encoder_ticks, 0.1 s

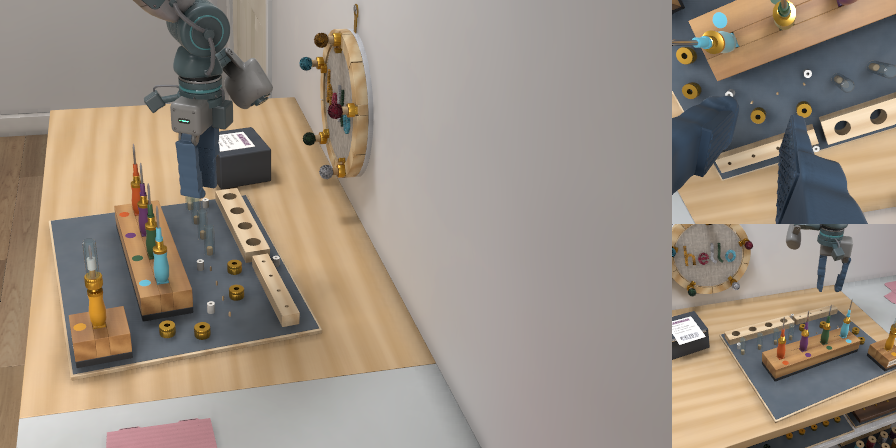R joints -21 36 98 -1 46 44, 565 199 198, 0 -1 -100, 38 92 -1, 34. Torso joints 249. Base. Camera 625 -1000 822, 11 86 -51, 99 -10 4
1813,2456,3165,2039,2569,2546,34,249,0,0,2048

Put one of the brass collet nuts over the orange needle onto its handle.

1801,2515,3115,2045,2554,2387,34,249,0,0,2048
